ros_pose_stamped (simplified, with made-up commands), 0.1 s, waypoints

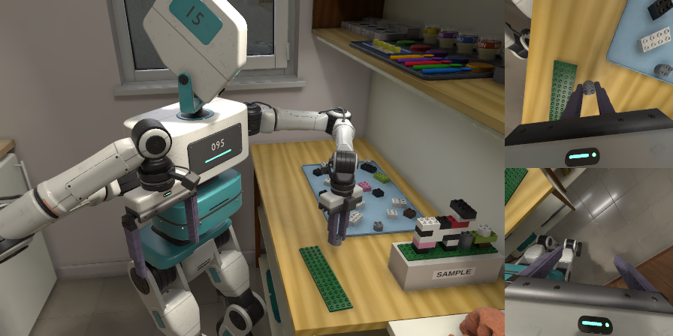R 278 -290 262, 0 0 -100, 0 -100 0, 128. L 415 217 60, -1 0 -100, 30 95 0, 29. Base. Camera 822 -655 775, -58 68 -45, 77 64 -2
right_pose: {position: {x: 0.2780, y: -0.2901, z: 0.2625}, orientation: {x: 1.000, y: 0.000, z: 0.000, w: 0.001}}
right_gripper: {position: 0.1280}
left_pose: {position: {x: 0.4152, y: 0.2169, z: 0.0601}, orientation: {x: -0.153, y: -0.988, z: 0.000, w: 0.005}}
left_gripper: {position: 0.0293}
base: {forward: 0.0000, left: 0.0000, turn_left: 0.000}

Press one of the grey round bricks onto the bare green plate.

right_pose: {position: {x: 0.2780, y: -0.2901, z: 0.2624}, orientation: {x: 1.000, y: 0.000, z: 0.000, w: 0.000}}
left_pose: {position: {x: 0.4430, y: 0.1361, z: 0.0601}, orientation: {x: -0.269, y: -0.963, z: 0.000, w: -0.001}}
left_gripper: {position: 0.0200}
